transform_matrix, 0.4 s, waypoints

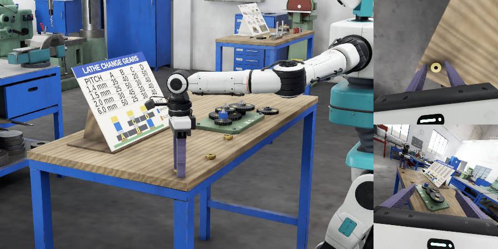R 366 -179 1036, 56 82 -7, 81 -54 22, 128. L 410 633 875, 0 0 -100, 62 -78 0, 56. Base. Camera -395 2007 1441, 48 -84 -26, -87 -50 0
right matrix: -0.143 0.813 0.564 0.366 0.180 -0.539 0.823 -0.179 0.973 0.219 -0.070 1.036; gripper: 0.128
left matrix: 0.783 0.622 -0.001 0.410 0.622 -0.783 -0.003 0.633 -0.003 0.002 -1.000 0.875; gripper: 0.056
base: 0.000 0.000 0.000

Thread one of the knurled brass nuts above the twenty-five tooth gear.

left matrix: 0.784 0.620 -0.001 0.410 0.620 -0.784 -0.003 0.633 -0.003 0.002 -1.000 0.877; gripper: 0.021
